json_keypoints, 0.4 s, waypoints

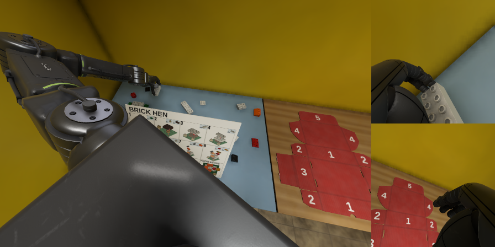R 460 -331 1263, 0 0 -100, 100 0 0, 81, tips 13 -10 103, 18 89 104, 3 90 105, -11 90 102, -24 88 86. L 395 518 927, 2 -2 -100, -89 -46 -1, 59, tips 13 -5 105, 20 -76 105, 5 -76 105, -8 -34 48, -18 -34 44. Base. Head 40 61. Camera 101 43 1488, 36 31 -88, 65 -76 0
{"right": {"points": [460.7, -331.5, 1382.7, 410.1, -331.4, 1262.8, 510.7, -331.3, 1262.6], "thumb": [12.5, -10.4, 103.3], "index": [17.8, 89.0, 104.3], "middle": [3.3, 89.6, 105.3], "ring": [-10.5, 89.9, 102.2], "little": [-23.7, 87.8, 85.8]}, "left": {"points": [393.1, 520.8, 1046.6, 360.4, 500.3, 926.3, 430.6, 536.6, 927.0], "thumb": [13.0, -4.6, 104.6], "index": [19.6, -76.2, 105.4], "middle": [5.3, -76.3, 105.1], "ring": [-8.0, -34.5, 47.7], "little": [-17.9, -33.8, 43.8]}, "base": [0.0, 0.0, 0.000], "head": [0.705, 1.070]}

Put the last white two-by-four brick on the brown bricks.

{"right": {"points": [461.4, -331.9, 1382.2, 411.0, -331.8, 1262.3, 511.6, -331.8, 1262.2]}, "left": {"points": [265.7, 579.8, 1046.7, 240.1, 559.8, 926.7, 296.5, 592.7, 926.9], "thumb": [13.8, -18.9, 104.2], "index": [19.8, -69.3, 106.2], "middle": [5.2, -69.5, 104.8], "ring": [-8.1, -34.6, 47.4], "little": [-17.9, -34.8, 42.8]}, "base": [0.1, 0.0, 0.000], "head": [0.704, 1.069]}
